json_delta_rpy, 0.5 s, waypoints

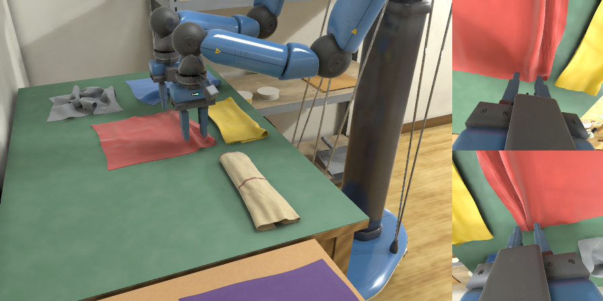R 522 -112 835, 1 0 -100, 100 -1 1, 27. L 518 96 841, 0 0 -100, -100 0 0, 34. Base. Camera 767 962 1312, -31 -81 -50, -93 36 -2

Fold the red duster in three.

{"right": {"position": {"x": 0.6, "y": 0.0, "z": -21.6}, "rotation": {"roll": 0.0, "pitch": -0.1, "yaw": 0.1}}, "left": {"position": {"x": 13.7, "y": -4.0, "z": -5.3}, "grip": 0.39}, "base": {"forward": -0.2, "left": 0.9, "turn_left": 0.0}}
